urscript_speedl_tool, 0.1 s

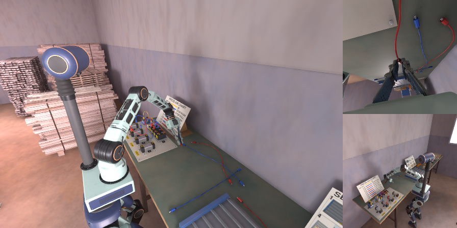R 54 717 1000, 33 78 -53, 85 0 53, 13. Base. Camera 818, -1 43 90, 100 2 0

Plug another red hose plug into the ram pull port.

speedl(in_tool([0.090, 0.030, -0.223, 0.05, 0.65, 0.06]), a=5)
rq_move(255)
set_base([0.000, 0.000, 0.00])
